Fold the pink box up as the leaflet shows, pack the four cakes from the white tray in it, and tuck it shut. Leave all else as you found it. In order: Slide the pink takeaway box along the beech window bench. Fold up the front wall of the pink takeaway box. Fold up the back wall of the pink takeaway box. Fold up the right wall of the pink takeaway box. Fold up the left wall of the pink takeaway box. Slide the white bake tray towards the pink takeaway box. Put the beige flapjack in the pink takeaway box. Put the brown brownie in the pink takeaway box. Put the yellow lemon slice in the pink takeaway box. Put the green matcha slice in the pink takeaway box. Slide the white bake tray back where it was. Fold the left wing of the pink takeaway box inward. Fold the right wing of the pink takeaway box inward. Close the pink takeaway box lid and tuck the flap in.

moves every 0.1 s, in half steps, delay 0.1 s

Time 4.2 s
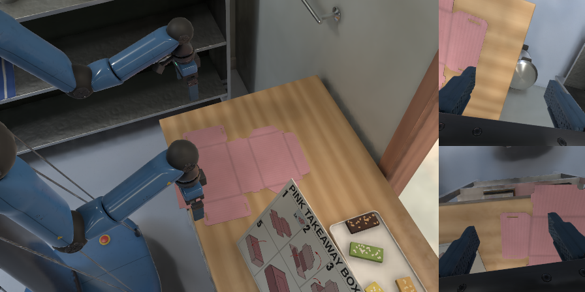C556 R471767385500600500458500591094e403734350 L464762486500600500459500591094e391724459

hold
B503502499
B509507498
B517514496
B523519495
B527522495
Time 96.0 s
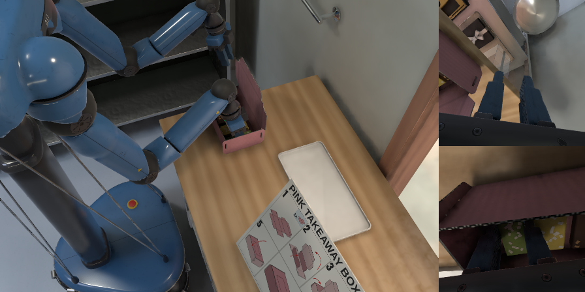C556 R505795457519598500466507594033e436754406 L497772524526596488542500591024e415748503

R497502507509500504500
hold
hold
R500500500500500500512
hold
hold
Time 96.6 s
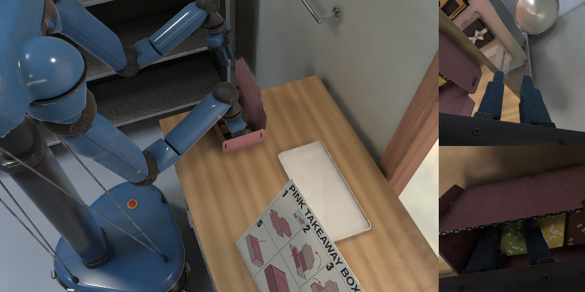C556 R505795459516598506466500594033e436754404 L497772524526596488542500591024e415748503

hold
hold
hold
R498470499
R498438499
R500416500
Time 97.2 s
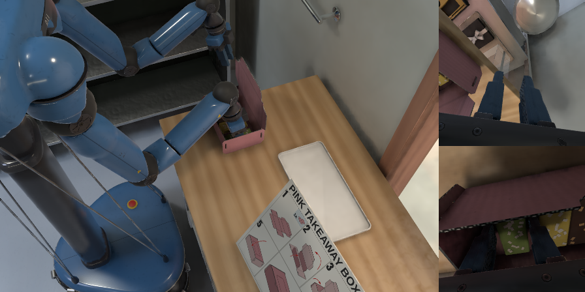C556 R505793459516598506466500594045e436754405 L497772524526596488542500591024e415748503

R504408495503500499500
R521424468511498496500
R539452439519496493500
R548480421517496497500
R552500416512498503500
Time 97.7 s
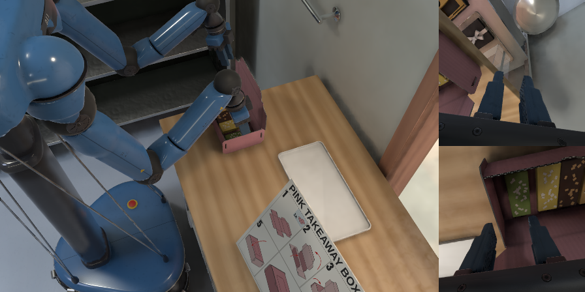C556 R509772452519597514465494593045e440753404 L497772525526596488542500591024e415748503

R558518423507500508500
R564530437506500511500
R573538461504502515500
R580542489503502517500
R576544517500500520500
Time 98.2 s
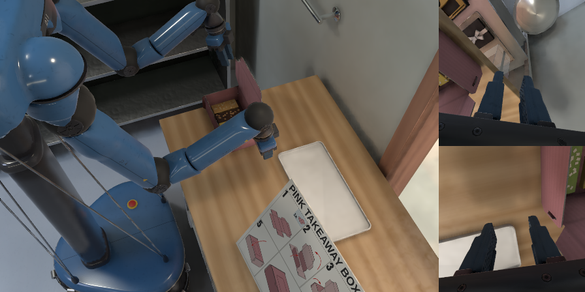C556 R526778434510597522465483592045e449751398 L497772524526596488542500591024e415748503

R567542536495500520500
R551532541493500515500
R536522537493498510500
R518510524496498505500
R505502509497500501500
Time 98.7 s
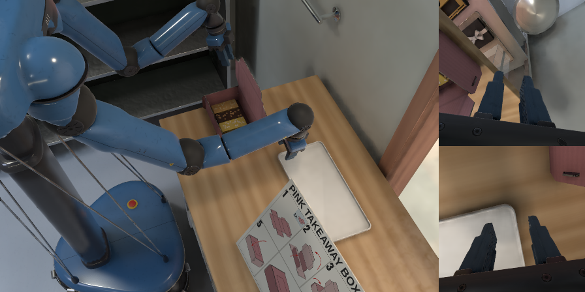C556 R543788441494598519468480593045e470738405 L497772524526596488542500591024e415748503

hold
hold
R498514504501500498471
R497530505
R497530505
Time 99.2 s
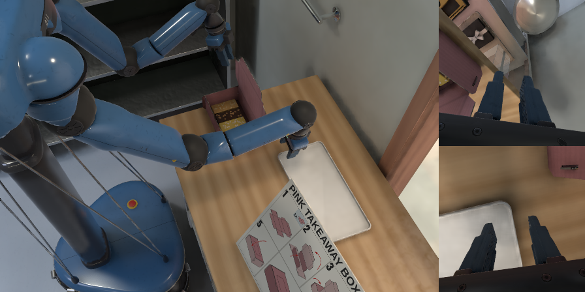C556 R543790442494598518468481593045e471737406 L497772524526596488542500591024e415748503

R497520505
R498510504
hold
hold
hold
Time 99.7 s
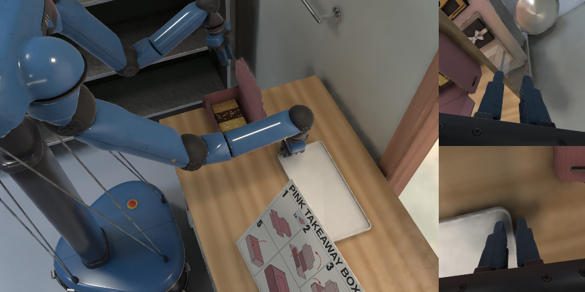C556 R543795444494598518468481593016e471737406 L497772524526596488542500591024e415748503

hold
R500500500500500500484
hold
hold
hold
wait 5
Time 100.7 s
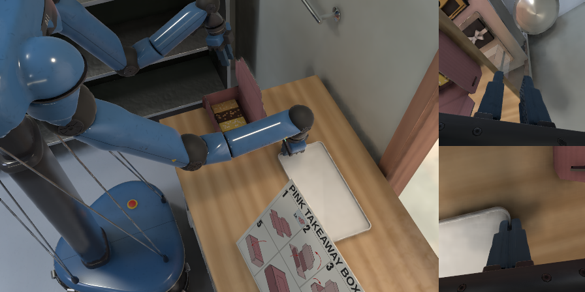C556 R543795444494598518468481593004e471737406 L497772524526596488542500591024e415748503

hold
R501498494498500499500
R507498485496500498500
R512498475494500499500
R519498463490500498500
R523500451488500497500
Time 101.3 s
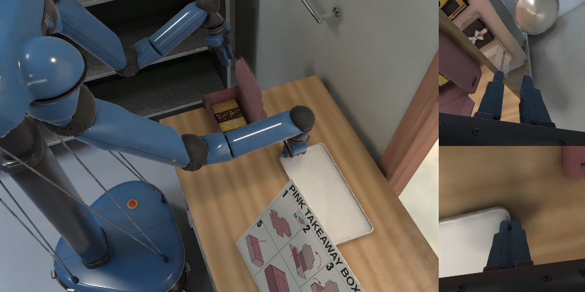C556 R544795441495599515468484593003e472737406 L497772524526596488542500591024e415748503

R527500442485500495500
R529500438483500494500
R531500437485500495500
R531500437485500495500
R531500437483502494500
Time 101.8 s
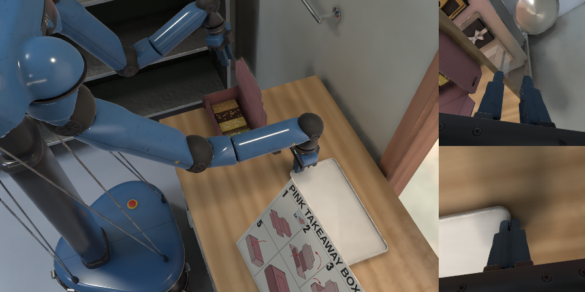C556 R552795425499600502467498594003e475734403 L497772524526596488542500591024e415748503

R529500436481502493500
R531500437481500493500
R532500436484500492500
R531500437484500492500
R531500437483500494500
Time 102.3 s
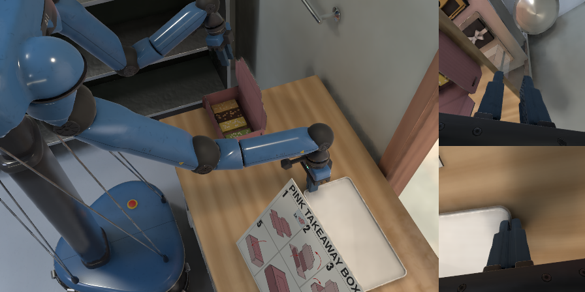C556 R561795408505599486467515593003e480731400 L497772524526596488542500591024e415748503

R531500437483500494500
R529500436481500493500
R529500436481500493500
R530500441483500494500
R526500448487500494500
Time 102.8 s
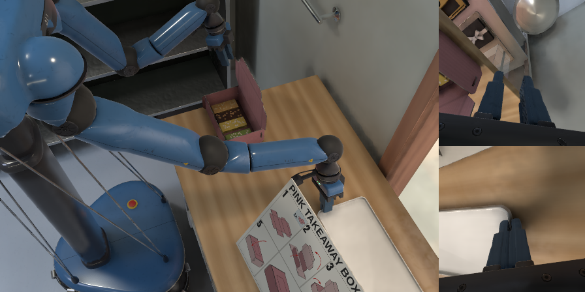C556 R569795390510595470468531590004e485726397 L497772524526596488542500591024e415748503

R519500458489502495500
R513500471491502496500
R510500483495500497500
hold
R501500498
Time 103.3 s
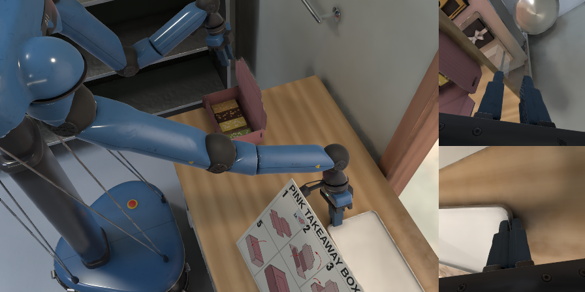C556 R574795380513592462470540587004e490720395 L497772524526596488542500591024e415748503

hold
hold
R500500500500500500512
hold
hold
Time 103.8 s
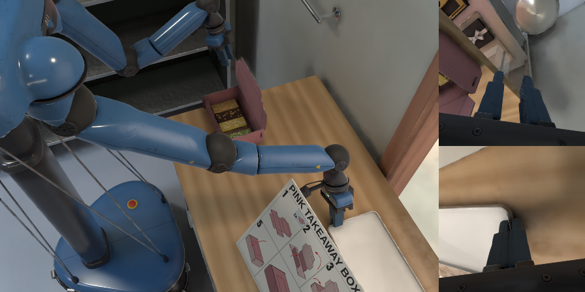C556 R574795380513592462470540587004e490720395 L497772524526596488542500591024e415748503

hold
hold
hold
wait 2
R498496499 L500496500
R498484499e497488501 L500484500e500486500
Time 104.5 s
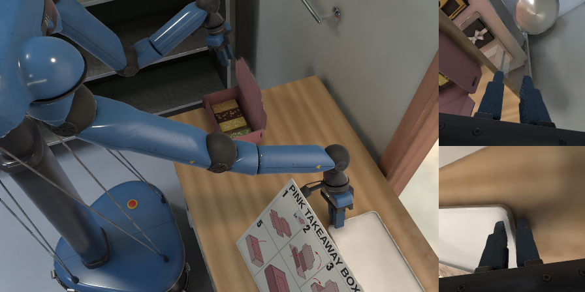C556 R574795380513591462470540586016e490720395 L497772524526596488542500591024e415748503

R500468500e500468500 L500468500e500468500
R502454501e500460500 L500456500e502458501
R498450499e496466500 L497450501e504458502
R498452499e496466500 L498452499e502460501
R500460500e498462499 L500458500e500460500
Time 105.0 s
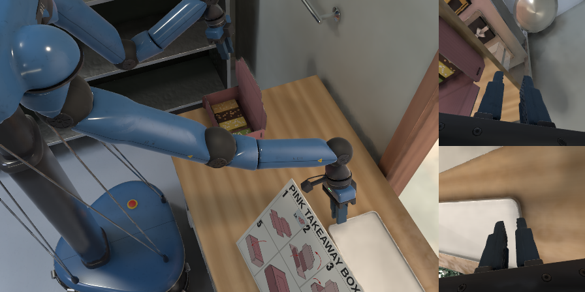C556 R574786380513591462470540586016e489713395 L497763524526596488542500591024e415740504

R500464500e500460500 L500464500e500462500
R500462500e500462500 L500464500e500462500
R500460500e500462500 L500462500e500462500
R498462499e500462500 L500462500e500462500
R498468499e502458501 L500468500e498462499
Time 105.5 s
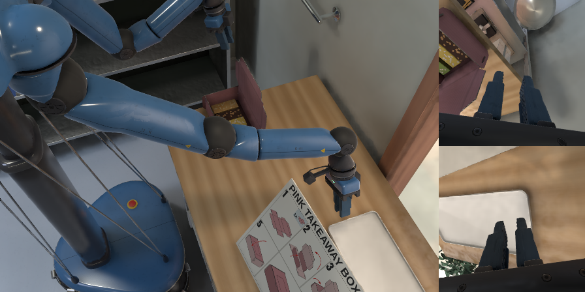C556 R574775380513591462470540586016e489703395 L497752524526596488542500591024e415730504

R498482499e504462502 L498480499e495470497
R500494500
L500500500
hold
hold
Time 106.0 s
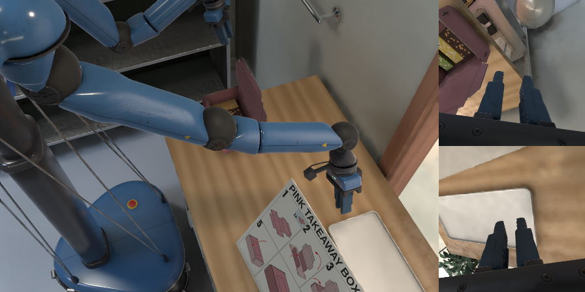C556 R574771380513591462470540586016e490696395 L497747524526596488542500591024e415724503

hold
R481494522504490502524 L499516478502510505515
R462492544507480503500 L500536456506518511500
R451492554510474507500 L505540447508518515500
R446488563512470508500 L520536443508516515500
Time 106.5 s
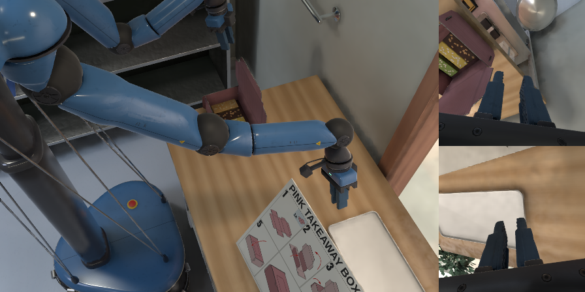C556 R570770385515593465463538585016e483704395 L498751520521597488548500588025e415724501

R444486569512468508500 L531528442508514510500
R443484571514466509500 L529514447
R443482571514468509500 L517502459
R439482575514468509500 L507498479
R436482576514466509500
